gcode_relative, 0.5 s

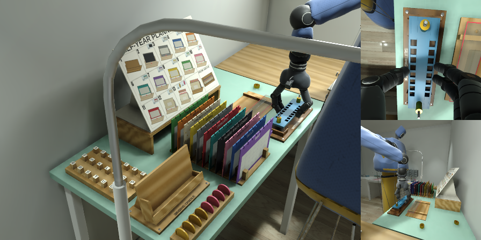R 469 -453 55, 0 1 -100, 100 9 0, 52, tips 0 -37 176, 15 38 178, -15 38 178. Base. Camera -74 765 856, 56 -61 -56, -74 -67 0

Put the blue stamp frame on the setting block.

G91 G1 X0.3 Y-1.2 Z-19.5 A-0.4 B-0.6 C-0.3 S37.4
